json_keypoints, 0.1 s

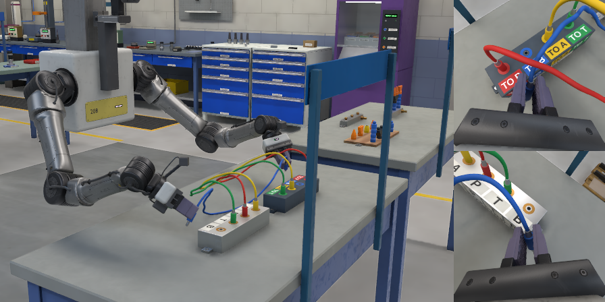R 701 -312 922, 69 42 -59, 67 -67 32, 14. L 686 258 923, 67 -40 -62, -65 -72 -23, 14. Base. Camera 1564 -1448 1460, -53 81 -25, 83 55 1
{"right": {"points": [617.9, -362.3, 992.3, 689.4, -300.2, 916.5, 712.5, -323.2, 927.4]}, "left": {"points": [605.3, 306.0, 998.0, 674.5, 245.3, 919.1, 696.7, 270.0, 927.0]}, "base": [0.0, 0.0, 0.000]}

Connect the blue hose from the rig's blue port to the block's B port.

{"right": {"points": [620.9, -346.3, 982.6, 707.1, -287.3, 922.6, 718.9, -302.6, 927.9]}, "left": {"points": [612.5, 292.5, 986.3, 697.7, 235.1, 923.4, 709.1, 251.1, 927.5]}}
